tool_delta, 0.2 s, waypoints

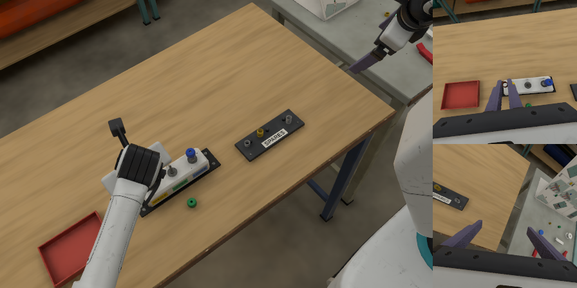R 326 657 683, -15 88 44, 62 -26 74, 128. L -248 716 385, -31 86 40, 79 0 62, 15. Base. Camera 860, -7 84 54, 100 9 0

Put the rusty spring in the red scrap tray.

R500500500 L501447500504500493485 B500500500
